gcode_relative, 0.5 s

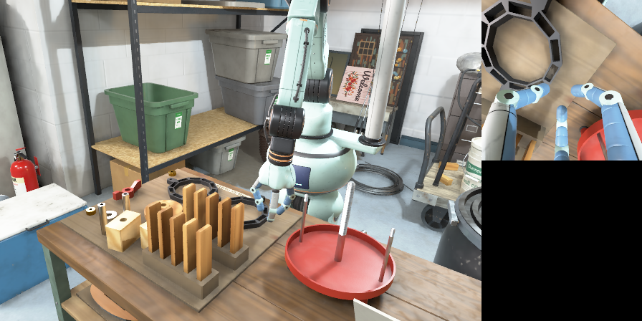R 422 123 63, -1 -9 -100, -3 100 -9, 37, tips 0 -30 146, 22 13 146, -22 13 146. Base. Camera 1120 529 549, -74 -54 -39, -60 80 4

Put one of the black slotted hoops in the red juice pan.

G91 G1 X-8.0 Y-19.1 Z-0.1 A-0.1 B-0.7 C0.0 S42.0
M100 (thumb) 0.0 -1.6 1.3
M100 (index) 3.7 2.4 1.4
M100 (middle) -3.7 2.4 1.4
